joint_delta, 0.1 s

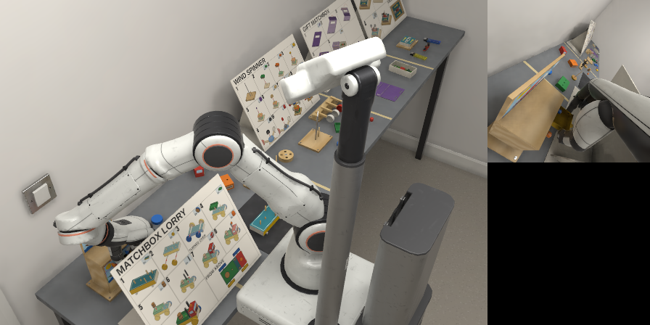R joints -39 33 96 -55 98 105, 492 224 108, -14 -1 -99, 2 -100 1, 27, tips 21 33 177, 22 99 178, 9 63 90, -14 60 81, -31 59 73. Torso joints 585. Base. Camera -308 801 1279, 44 -61 -66, -82 -57 -2

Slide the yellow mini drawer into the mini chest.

R499502498499503504485t501506499i500495499m500500501r500500500l501499501 B500500500
